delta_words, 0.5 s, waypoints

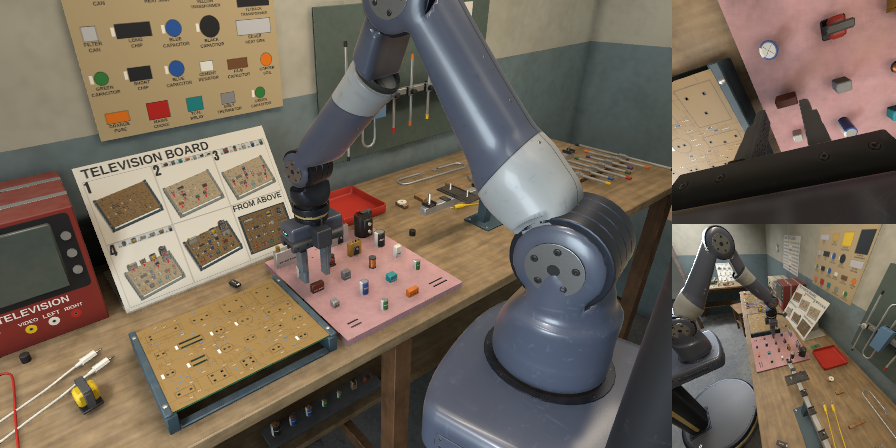R -62 515 769, 0 100 0, 82 0 57, 38. Base. Camera 564, -2 47 88, 100 4 0

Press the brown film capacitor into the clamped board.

R right 2 down 4 away 4 B500501500
